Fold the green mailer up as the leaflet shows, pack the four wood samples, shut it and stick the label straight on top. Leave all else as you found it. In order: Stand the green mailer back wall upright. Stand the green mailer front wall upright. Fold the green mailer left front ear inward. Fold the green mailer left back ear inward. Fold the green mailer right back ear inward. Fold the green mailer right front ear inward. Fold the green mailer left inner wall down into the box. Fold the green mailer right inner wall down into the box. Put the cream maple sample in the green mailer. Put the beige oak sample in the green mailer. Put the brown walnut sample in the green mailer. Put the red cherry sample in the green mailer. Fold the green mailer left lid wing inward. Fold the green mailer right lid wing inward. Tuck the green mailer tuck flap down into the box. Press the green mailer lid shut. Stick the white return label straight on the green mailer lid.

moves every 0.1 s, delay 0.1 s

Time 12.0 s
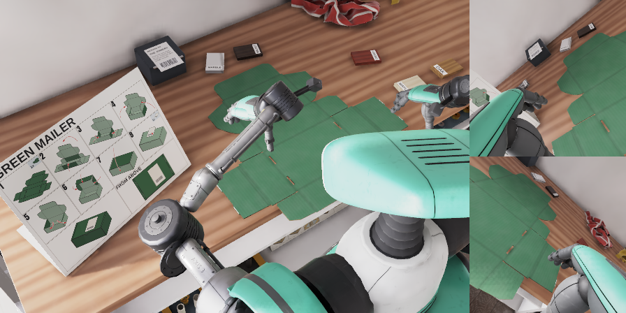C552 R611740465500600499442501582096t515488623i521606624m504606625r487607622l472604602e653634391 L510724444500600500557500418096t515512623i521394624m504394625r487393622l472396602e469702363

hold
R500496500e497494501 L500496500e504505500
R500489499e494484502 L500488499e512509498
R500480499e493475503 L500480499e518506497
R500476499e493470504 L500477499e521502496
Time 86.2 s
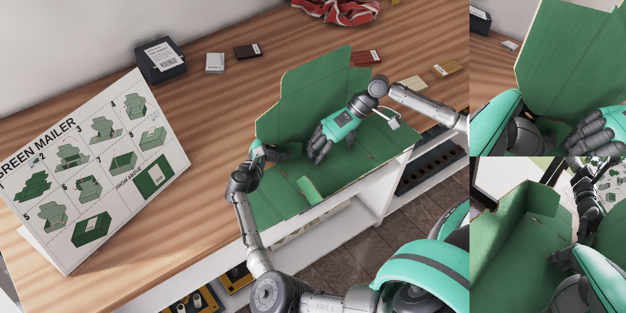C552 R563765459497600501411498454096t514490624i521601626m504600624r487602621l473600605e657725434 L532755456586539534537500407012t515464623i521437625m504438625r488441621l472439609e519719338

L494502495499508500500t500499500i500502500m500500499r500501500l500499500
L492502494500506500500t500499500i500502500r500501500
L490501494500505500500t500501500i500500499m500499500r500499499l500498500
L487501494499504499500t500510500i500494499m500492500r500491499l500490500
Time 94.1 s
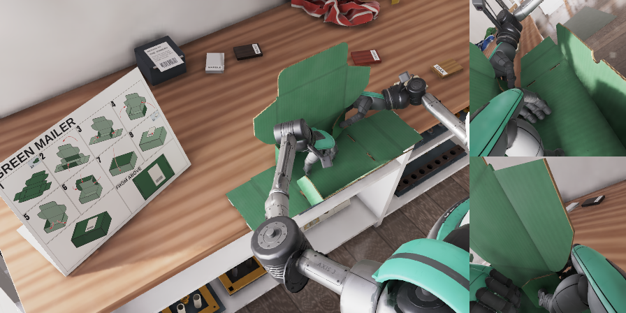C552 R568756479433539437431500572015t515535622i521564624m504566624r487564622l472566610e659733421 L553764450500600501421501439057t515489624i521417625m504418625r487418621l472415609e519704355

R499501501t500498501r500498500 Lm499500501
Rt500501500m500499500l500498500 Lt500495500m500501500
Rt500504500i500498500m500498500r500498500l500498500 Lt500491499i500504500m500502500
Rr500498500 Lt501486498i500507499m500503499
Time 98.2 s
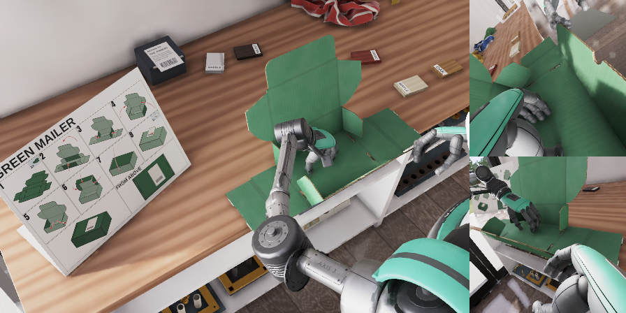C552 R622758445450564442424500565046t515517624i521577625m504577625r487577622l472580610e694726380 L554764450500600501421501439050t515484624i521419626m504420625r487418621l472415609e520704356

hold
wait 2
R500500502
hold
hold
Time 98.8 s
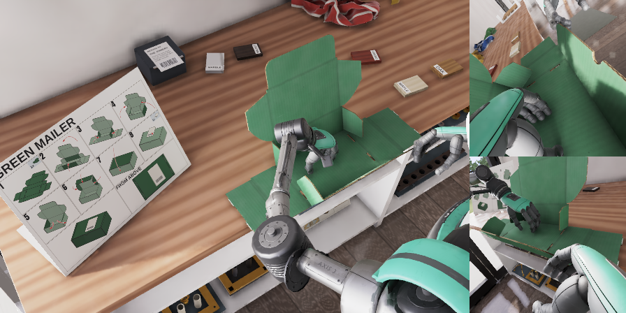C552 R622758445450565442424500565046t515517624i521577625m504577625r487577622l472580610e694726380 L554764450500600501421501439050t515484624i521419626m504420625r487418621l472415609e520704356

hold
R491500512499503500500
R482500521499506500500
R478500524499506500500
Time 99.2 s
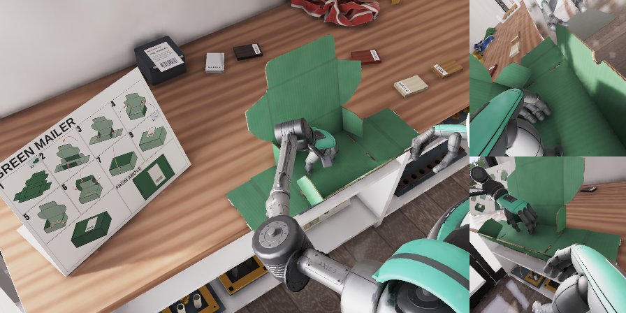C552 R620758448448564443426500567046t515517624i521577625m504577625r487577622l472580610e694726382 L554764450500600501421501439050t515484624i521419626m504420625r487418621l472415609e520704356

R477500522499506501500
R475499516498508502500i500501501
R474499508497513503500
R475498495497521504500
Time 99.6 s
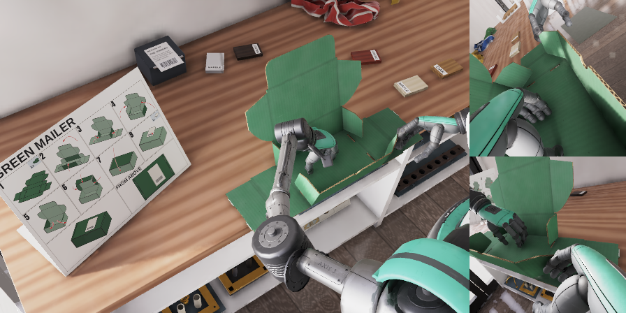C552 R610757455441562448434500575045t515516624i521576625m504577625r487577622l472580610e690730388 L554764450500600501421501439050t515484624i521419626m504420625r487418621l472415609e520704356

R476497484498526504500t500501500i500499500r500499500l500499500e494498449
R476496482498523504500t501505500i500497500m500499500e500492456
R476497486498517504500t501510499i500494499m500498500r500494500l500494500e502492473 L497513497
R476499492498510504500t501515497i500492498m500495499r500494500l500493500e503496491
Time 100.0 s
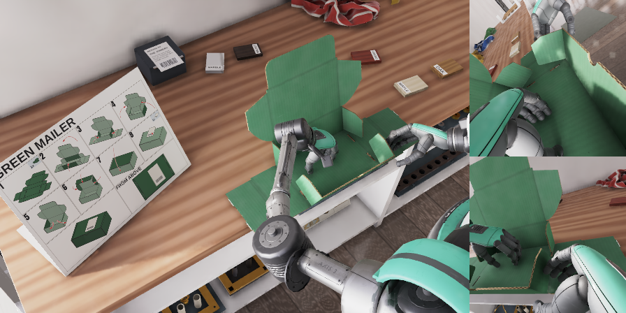C552 R599755450424556468462500592042t515519624i520574626m504577625r487577622l472579610e687730372 L554764450500600501421501439050t515484624i521419626m504419625r487418621l472415609e520704356

R478500496499504503500t501519496i500490498m500493499r500493500l501493499e504499504
R485501499t501514497i500492499e503500508
R492501500500499500500t502505500i500495500r500496500l500497500e501500506
R496501500500498500500t501499501i500496500m500498500r500496500l500497500e500501504
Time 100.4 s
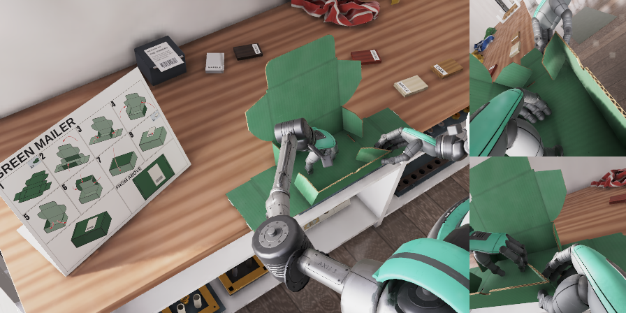C552 R592755448420553472468500595019t515534621i520567624m504570624r487569622l473571609e688729371 L554764450500600501421501439050t515484624i521419626m504419625r487418621l472415609e520704356

R497500501500498500500t501501500i500495499
R497501501t501501500i500498499
R497501501499499500500t501504499i500498499m500499500
R496501501499498500500t502506499 L497514497
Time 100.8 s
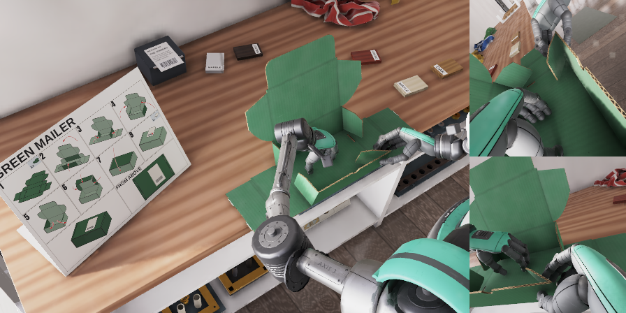C552 R591755448420553471466500594019t515532622i520564624m504569624r487565622l473568609e688729372 L554764450500600501421501439050t515484624i521419626m504420625r487418621l472415609e520704356

R496501501500498500500t502508498i500497500m500499500
R496501501t502509497i500496499m500498499
R496500501500499500500
R496500502500498500500t501509497i500492498m500495499r500496500l500496500
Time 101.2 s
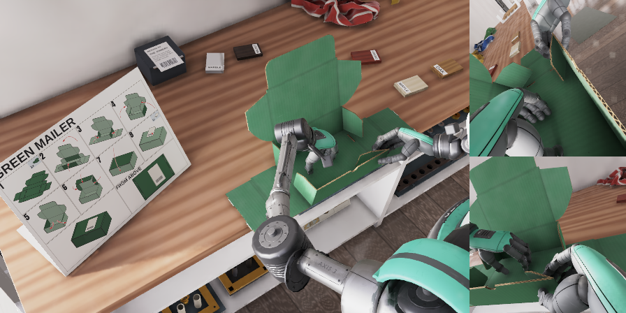C552 R590755448421553469464500593013t515537621i520563624m504567624r487565622l473568609e688729373 L554764450500600501421501439050t515484624i521419626m504419625r487418621l472415609e520704356

Rt502507498m500496500
R497500501500499499500t502506499
R496500501500499499500t502507498i500495499m500498500r500498500l500497500
R497501501500499500500m500498500r500498500
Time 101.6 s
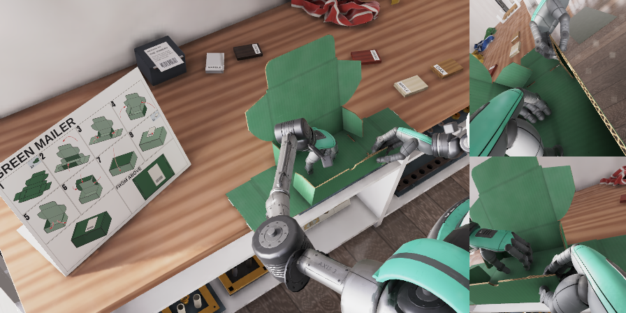C552 R589755448422553468462500592005t515540621i520558623m504563623r487562622l473564609e688730375 L554764450500600501421501439050t515484624i521419626m504419625r487418621l472415609e520704356

R498501501t502507498i500495499m500498500l500498500
Rm500498500r500498500l500498500
Rt502507498i500494498m500498500
Rt501506499i500495499
R498501504500503500500t500502500i500498500m500501500l500501500
R498501506500507500500t500500499i500500499r500501500
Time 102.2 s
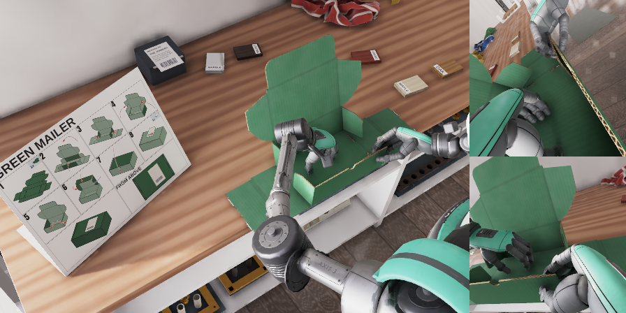C552 R589755448422553467461500592003t515541621i520558624m504560623r487559622l473561609e688730375 L554764450500600501421501439050t515484624i521419626m504420625r487418621l472415609e520704356

R500501507500509500500t500500499i500501500m500502500r500502500l500502500
R502502508499508499500t500504499i500499500m500499500r500501500l500499500
R505502510499506499500t500505499i500499500m500501500l500501500e499499495
R508502511500505500500t500504498i500502499m500503500r500503500l500503500e505496499
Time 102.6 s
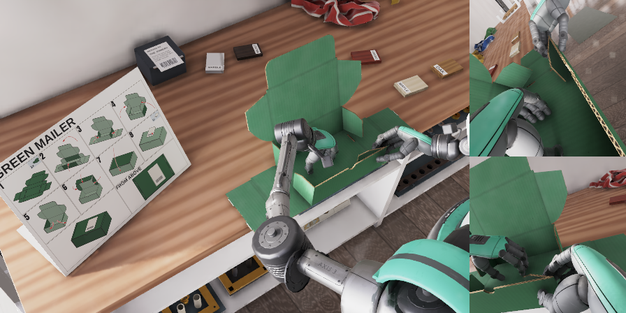C552 R590755450419553475471500596012t515534623i520559624m504561623r487560622l472562609e686730371 L554764450500600501421501439050t515484624i521419626m504419625r487418621l472415609e520704356

R511502511500505500500t500497499i500511500m500510501r500510500l499513500e507495500
R514501511t500501499i500507501m500503501r500506500l500506500e508496501
R518500510500498499500t500495500i500509501m500507501r500509500l500508500
R522500510501492498500t500495500i500504501m500504501r500504500l501503500
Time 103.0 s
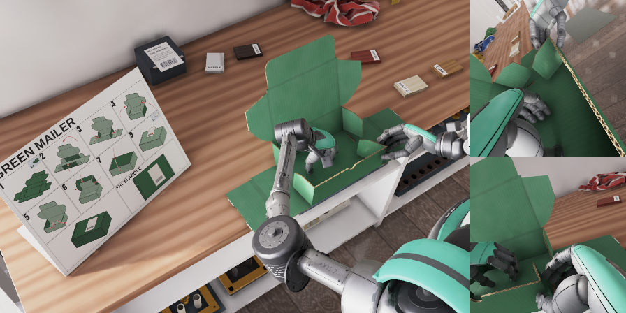C552 R594755454417553480477500597023t515529623i520567624m504567624r487568622l472571609e688729371 L554764450500600501421501439050t515484624i521419626m504419625r487418621l472415609e520704356

R524495512502484497500t500487501i501509501m500510501r500509500l500508500
R523489514503477494500l500507500
R517476518506473488500t500493501
R510468519510472483500t500503501i500497500m500496500r500497500l500497500
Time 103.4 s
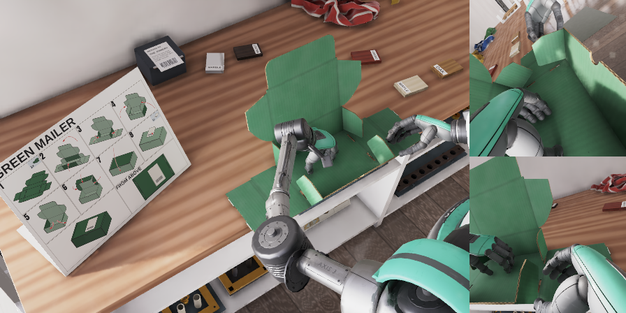C552 R604753457426557465457499590042t515519624i521575626m504575625r487576622l472578609e698723384 L554764450500600501421501439050t515484624i521419626m504419625r487418621l472415609e520705356

R496470518514470484500t501507500m500498500l500495500
R484478516516469488500t500503500i500498500m500498500r500497500l500498500
R479483514516468491500t500504500i500498500m500499500r500498500l500498500
R478484513516468492500t500509498i500495499m500496499
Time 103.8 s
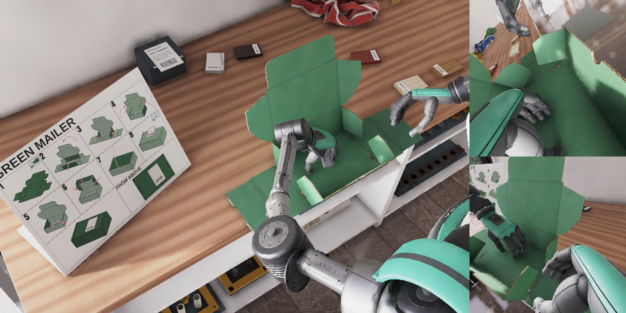C552 R605742464460578453422497562037t515522624i521573626m504574625r487573622l472575609e700714411 L554764450500600501421501439050t515484624i521419626m504419625r487418621l472415609e520705356

R478485512516469492500t500502500i500498500m500499500
R478486512516470492500i500498500m500498500r500497500l500498500
R478491511514470496500t500499500m500500501l500498500 L497513497
R477497510512470501500t501506499i500496499m500498499
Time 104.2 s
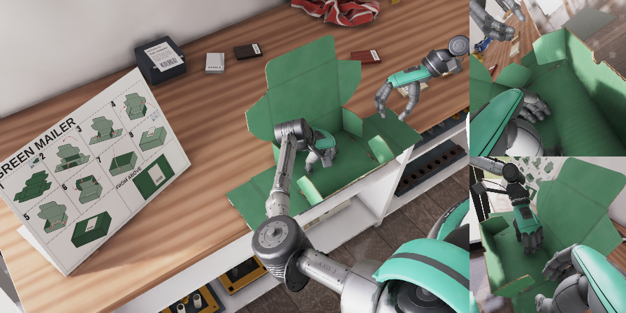C552 R598736469491592461402499519031t515525624i521570625m504572625r487572622l472574609e692703435 L554764450500600501421501439050t515484624i521419626m504419625r487418621l472415609e520704356

R475503508510469504500t500501500i500499500m500499500
R474505508510469505500t500498501i500501500m500498500
R474505508509469505500
R475505507509471504500i500501500
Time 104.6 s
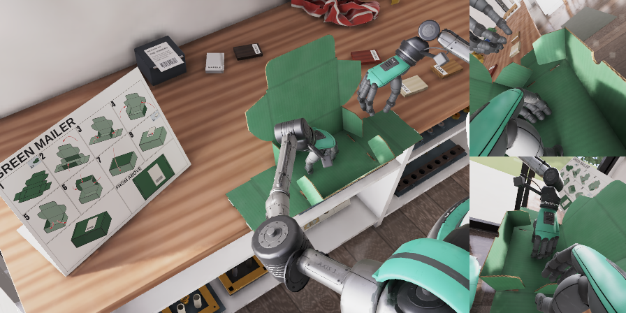C552 R589736473502597475404496473028t515527624i521568625m504570625r487570622l472572609e674706444 L554764450500600501421501439050t515484624i521419626m504419625r487418621l472415609e520705356

R483503504506481503500t500499500
hold
R500501502500499500500
R500501502500500500500
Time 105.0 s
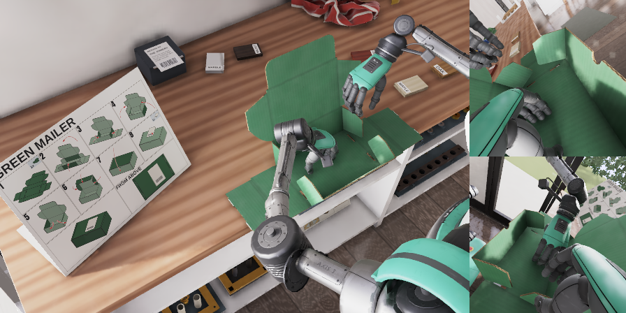C552 R582738474504599485416495447030t515524625i521569625m504569625r487570622l472572609e662707448 L554764450501600501421501439050t515484624i521419626m504419625r487418621l472415609e520704356

hold
hold
hold
R499516500t500501500i500499500m500499500r500499500l500498500
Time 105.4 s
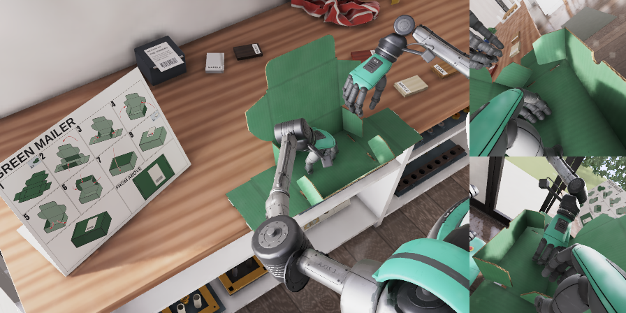C552 R582738475504599485416495446030t515524624i521569625m504569625r487570622l472572609e662707448 L554764450500600501421501439050t515484624i521419626m504419625r487418621l472415609e520704356

R499531499t500503500i500498500m500497500r500496500l500497500
R498536498500500500500t500505500i500496500m500495500r500494500l500495500
R497531499t500505500i500496500m500495500r500494500l500495500
R497525499t500505500i500496500m500495500r500494500l501495500
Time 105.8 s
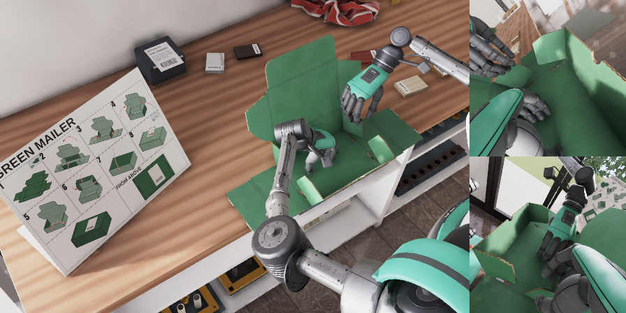C552 R582747474504599485416495446025t515527624i521567625m504566625r487566622l472569609e662710446 L554764450500600501421501439050t515484624i521419626m504419625r487418621l472415609e520705356

R497520499t500504500i500496500m500495500r500494500l501495500
R497516500t500504500i500496500m500495500r500494500l500495500
R497513500t500505500i500496500m500495500r500494499l500495500
R496508500t500505500i500495500m500495500r500494499l500495500
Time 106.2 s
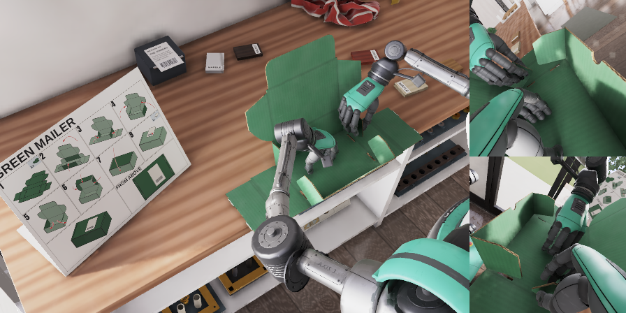C552 R581756473504599485416495446014t515532625i521562625m504560625r487559622l473563609e661713444 L554764450500600501421501439050t515484624i521419626m504419625r487418621l472415609e520704356

R496503500t500505500i500495500m500495500r500494500l500495500
R496501500t500505500i500495500m500495500r500496500l500495500
R496501500t500505500i500495500m500495500l500495500
R497501500t499500500i500495500r500500499
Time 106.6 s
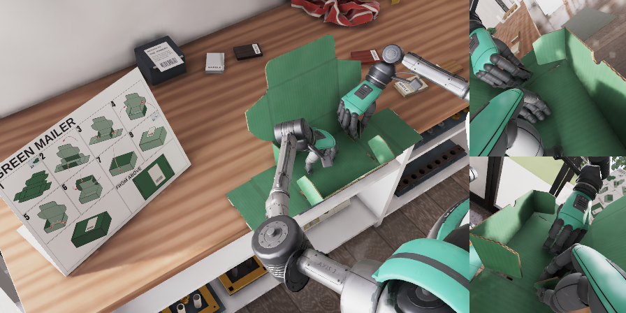C552 R580758472504599485416495446003t516537625i521557625m504554626r487552622l472557609e660714444 L554764450500600501421501439050t515484624i521419626m504419625r487418621l472415609e520704356

R497501500t499503499i500497500m500499499r500499500l500497500
Rt500508498i500498499m500498499l500496500
Rt501513495i500498498m500498498r500499500
Rt501514495i499495497m500497498r501498499
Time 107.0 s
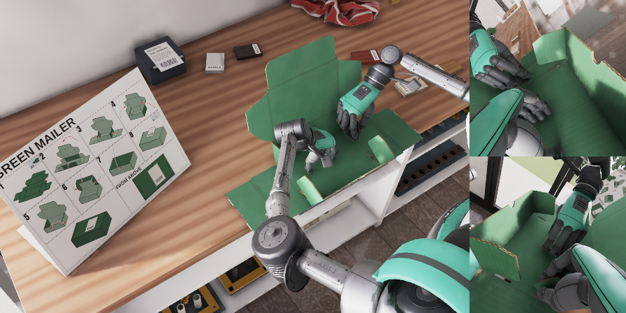C552 R579758472504599485416495446000t515538625i521554626m504552626r487551622l472552609e660714444 L554764450500600501421501439050t515484624i521419626m504419625r487418621l472415609e520704356

Rm500496498
Ri499493497m500495498
Ri500493498
R500505500502500501500
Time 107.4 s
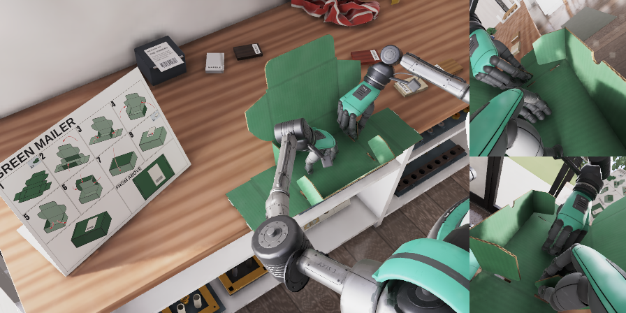C552 R579758472504599485416495446000t516540624i521555625m504553626r488551622l472550609e660714444 L554764450500600501421501439050t515484624i521419626m504419625r487418621l472415609e520704356

R502512497505500503500
R504518496506500504500
R503519497506500504500
R502518499
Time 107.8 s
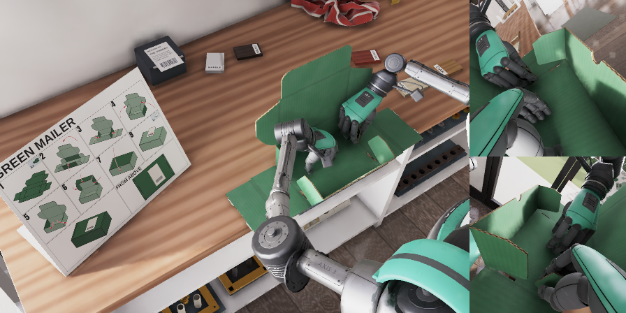C552 R580762470499600492416495446000t516541624i521555626m504552625r488551621l473550609e664715442 L554764450500600501421501439050t515483624i521418626m504419625r487418621l472415609e520704356

R501517500501500500500
R500514502 L497514498
R500515502
R500517502
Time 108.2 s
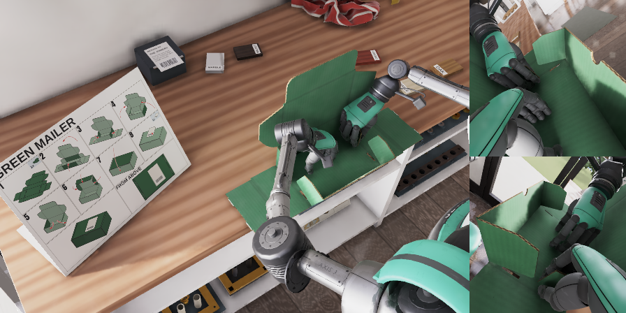C552 R580765470496600496416495445000t516541624i521555626m504552625r488551621l474550609e666716440 L554764450500600501421501439050t514483624i520418626m504419625r487418621l472415609e520705356

R500516502
L497515499
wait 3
Le504508497
Le509516495
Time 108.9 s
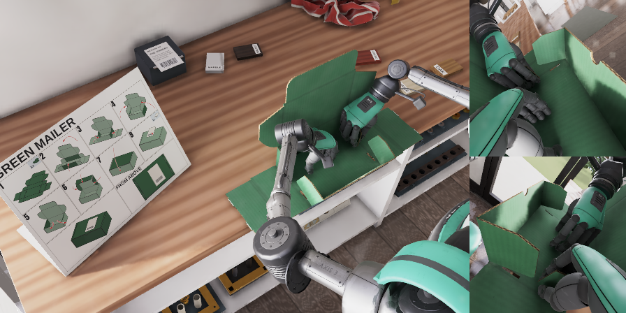C552 R580765470496600496417495445000t516541624i521555626m504552625r488551621l474550609e666716440 L554764450500600501421501439050t514483624i520418626m504419625r487418621l472415609e520705356

Le514522494
Le517524494
Le519524495
L497516498e520522496
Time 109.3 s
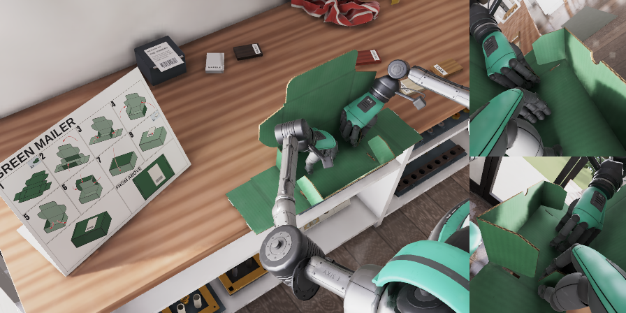C552 R580765470496600496417495445000t516541624i521555626m504552625r488551621l474550609e666716440 L554764450500600501421501439050t514483624i520418626m504419625r487418621l472415609e524711355

Le521521496
Le520518497
hold
hold
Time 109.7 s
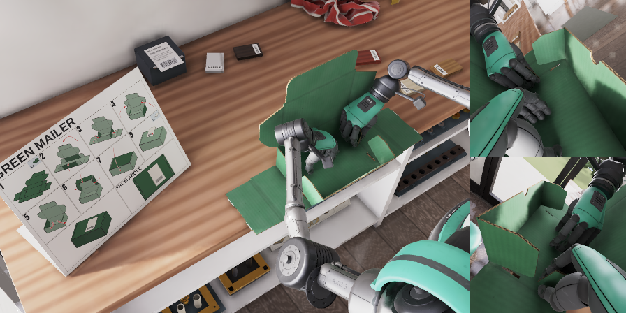C552 R580765470496600496416495445000t516541624i521555626m504552625r488551621l474550609e666716440 L554763450500600502421501439050t514483624i520418626m504419625r487418621l472415609e532718354

hold
L495502498497500500500i501500500
L493486497496500500500t501500501i501503500m500503500r500503500l500502500
L494464496m500505500r500505500l500505500
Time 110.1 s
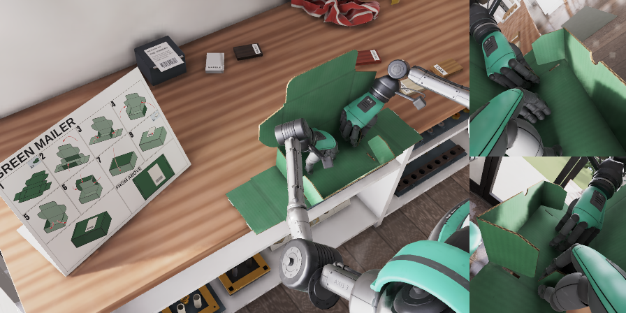C552 R580765470496600496417495445000t516541624i521555626m504552625r488551621l474550609e666716440 L554763449500600500421500439052t515485624i520417626m504418625r487418621l472415609e533718354

L495448492t500504500i500498500m500497500r500498500l500498500
L491447485t500511500i500490500m500489500r500490500l500491499
R500515501 L483453479501498499500t500517500i500485500m500484500r500484500l500486497
L476469468508493496500t500518500i500485500m500483500r500485500l500487495
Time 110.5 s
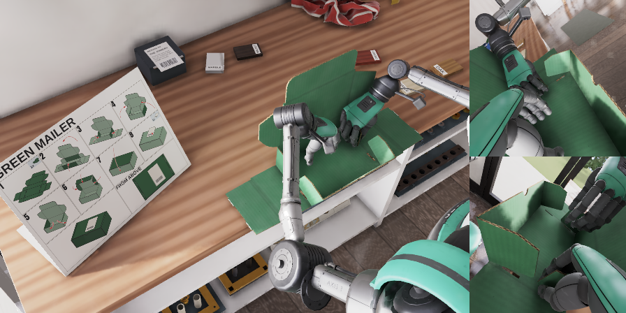C552 R580765470496600496417495445000t517541624i521555626m504552625r488551621l474550609e666716440 L551744444500600499421499439057t515489625i521416626m504417626r487416622l472414609e527716352

L473487456515488493500t500514499m500486500r500486500l500489495e481525430
L473499449518485491500t500508499i500494500e490529413
L474505449519485491500i500496499l500497499e503525409
L477512450520485491500e516520407
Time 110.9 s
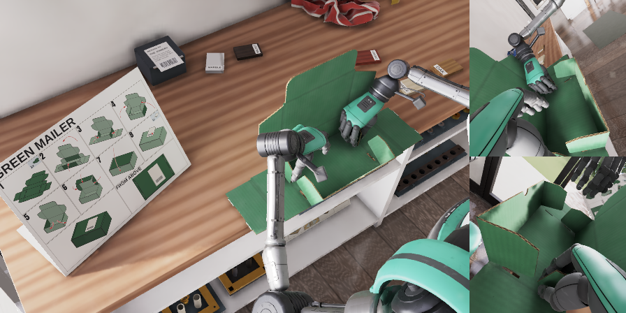C552 R580765470496600496417495445000t517541624i521555626m504552625r488551621l474550609e666716440 L542736427507598519432519429093t515507624i521401626m504398626r487398622l472399604e520724326

L481519452520485491500i500498500e529512408
L485529455520485491500e541505415
L488536459520486492500e553501428
L491544465519485492500e565504449
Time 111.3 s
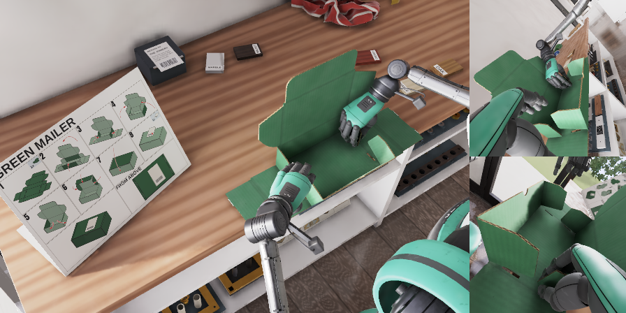C552 R580765470496600496417495445000t517541624i521555626m504552625r488551621l474550609e666716440 L534742407512586550453549427096t515509624i521397625m504397626r487397622l472398604e531730288

R500515502 L493551471519484491500e576509473
L495557479519484491500
L497560487519484491500e568515519
L499561495519484491500e547514530
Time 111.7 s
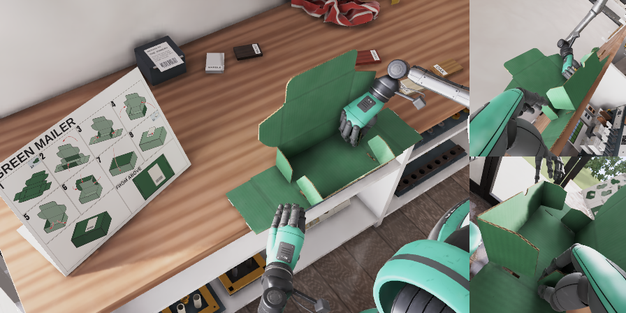C552 R580765470496600496417495445000t517541624i521555626m504552625r488551621l474550609e666716440 L531761395508566575476574437096t515509624i521398625m504397626r487397622l472398604e561734276

L499560500519484492500e528514539
L496553507517485493500e514515548
L494543514515488494500e500514552
L489526523510493496500
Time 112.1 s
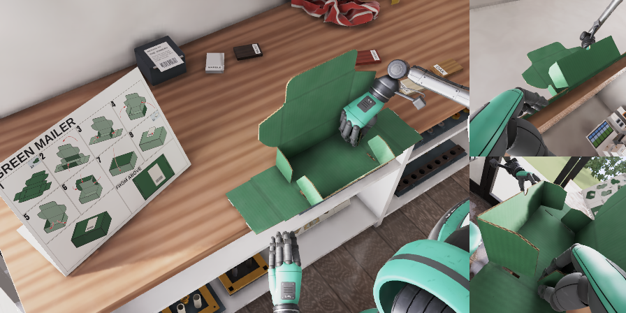C552 R580765470496600496417495445000t517541624i521555626m504552625r488551621l474550609e666716440 L530783395496541591498591459096t515509624i521398625m504397626r487397622l472398604e576740292

L484510528504498499500
L487502521500500500500
hold
hold
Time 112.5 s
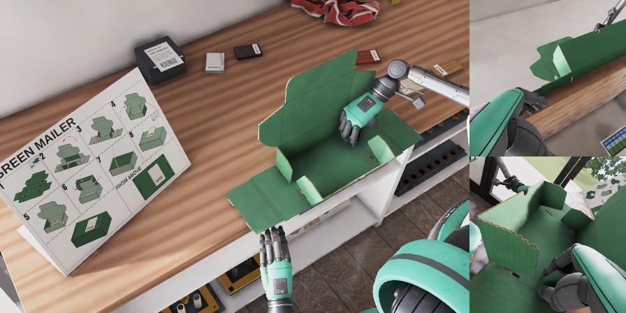C552 R580765470496600496417495445000t517541624i521555626m504552625r488551621l474550609e666716440 L525789404491531595503595469096t515509624i521398625m504397626r487397622l472398604e570743307

hold
L499502502
hold
L495494502500500500500
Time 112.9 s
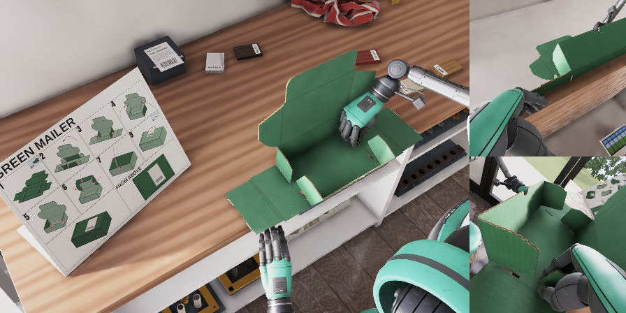C552 R580765470496600496417495445000t517541624i521555626m504552625r488551621l474550609e666716440 L525789404491532594503595468096t515509624i521398625m504397626r487397622l472398604e570743307

L489482501
L485472501500502500500
L486467503499504500500e494498482
L488466506497506500500t500499500i500501500m500501499r500501500e490497480
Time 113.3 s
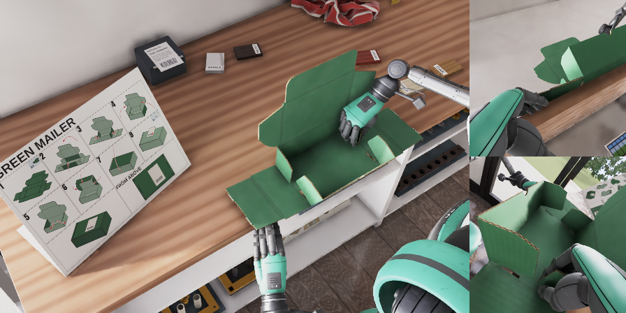C552 R580765470496600496417495445000t517541624i521555626m504552625r488551621l474550609e666716440 L521780404493532595502595468096t515509624i521398625m504398626r487397622l472398604e570743304

L492466508495508500500e487497479
L497466509492509500500t500499500i500501500m500499499r500503500l500502501e483496477
L501465509490510500500t500494501i500504500m500501500e476493475
L506466510490510500500t500489502i500505501m500503501r500504500l500503502e473491477
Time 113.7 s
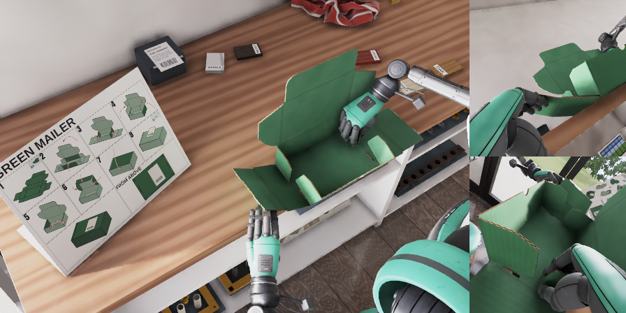C552 R580765470496600496416494445000t517541624i521555626m504552625r488551621l474550609e666716440 L519766406504541591498591459093t515507624i521401626m504399625r487399622l472400604e565741294

L510471512491509501500t500487502i500504501m500504501e472491482
L512474514492509501500t500492501r500505500l500504502
L513475514492509501500t500494500i500501500m500502500
L510481511494506501500
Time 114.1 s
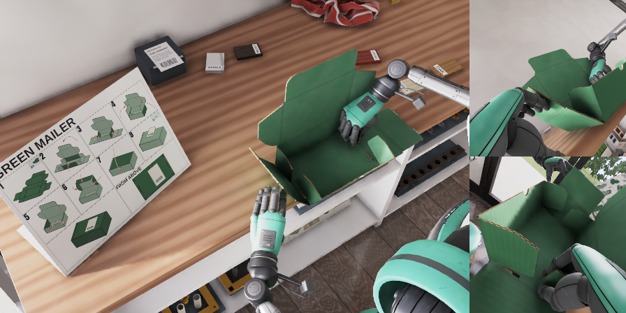C552 R580765470496600496416494445000t517541624i521555626m504552625r488551621l474550609e666716440 L524753410516552584490585448075t515495626i521408627m504402626r487404622l472404607e552737286

L505491507497503500500t500497500i500500499m500502500
Lt500497500i500500499m500503500
L499501503500500500500i501501500
Lt500497500i501501500m500503500
